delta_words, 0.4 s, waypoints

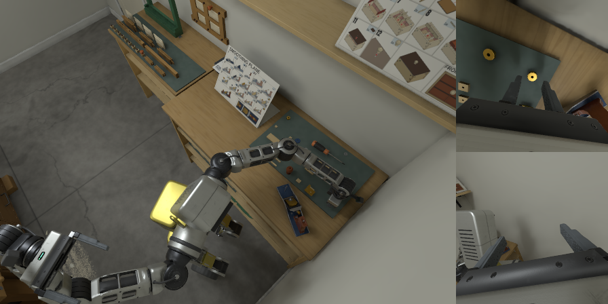R -368 638 31, 92 24 -31, -30 -7 -95, 110. L 418 1267 376, 0 100 0, -63 0 -78, 42. Base. Camera 1321, -6 88 46, 100 7 0

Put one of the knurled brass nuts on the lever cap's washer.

R right 0 L right 2 down 30 near 1 tipaway 0 B500500500
